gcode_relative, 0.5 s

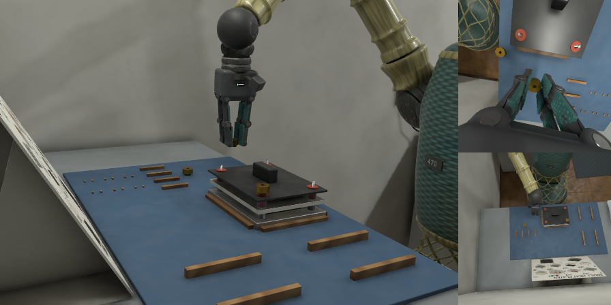R 680 -70 115, 0 -1 -100, 100 8 0, 20. Base. Camera 990 931 342, -28 -93 -24, -96 28 3

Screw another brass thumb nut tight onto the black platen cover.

G91 G1 X-52.1 Y78.4 Z0.2 A-0.1 B0.0 C6.2 S15.4
